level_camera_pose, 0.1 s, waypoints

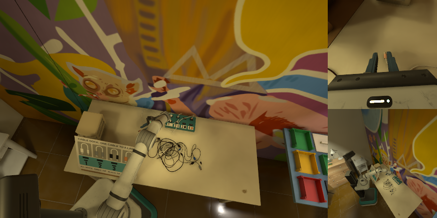R -83 1398 595, -74 65 -16, -24 -3 97, 22. Base. Camera 2194, 5 87 49, 100 -6 0
R479849399426565484476497597022 B500500500

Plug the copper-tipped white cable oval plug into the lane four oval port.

R477852399424563485479498598022
